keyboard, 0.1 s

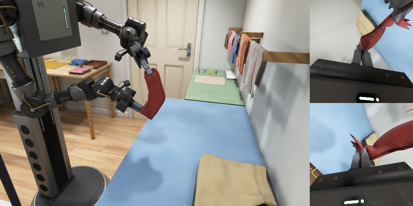R -46 408 789, 86 50 -13, 44 -83 -33, 4. L -19 236 798, 49 59 -65, 14 68 72, 6. Base. Camera 1410, 0 42 91, 100 0 0

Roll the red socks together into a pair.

R> i6 e4 l1 x3 L> f2 w3 e1 x1
